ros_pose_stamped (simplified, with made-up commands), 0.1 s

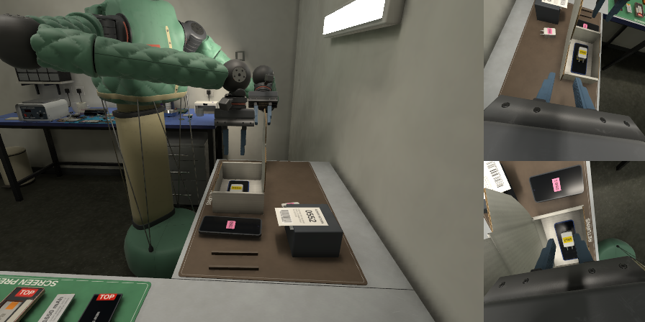R 819 -231 1000, 11 -14 -98, -79 -61 0, 36. L 737 15 1030, 43 -56 -71, -79 -61 0, 36. Base. Camera 1307 -765 1263, -60 70 -38, 76 65 0
right_pose: {position: {x: 0.8188, y: -0.2305, z: 1.0001}, orientation: {x: 0.895, y: -0.437, z: 0.080, w: 0.040}}
right_gripper: {position: 0.0358}
left_pose: {position: {x: 0.7370, y: 0.0151, z: 1.0304}, orientation: {x: 0.829, y: -0.409, z: 0.343, w: 0.168}}
left_gripper: {position: 0.0359}
base: {forward: 0.0000, left: 0.0000, turn_left: 0.000}

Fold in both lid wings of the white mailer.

right_pose: {position: {x: 0.8521, y: -0.2541, z: 1.0457}, orientation: {x: 0.898, y: -0.439, z: 0.033, w: 0.015}}
left_pose: {position: {x: 0.7366, y: 0.0159, z: 1.0298}, orientation: {x: 0.829, y: -0.409, z: 0.343, w: 0.168}}
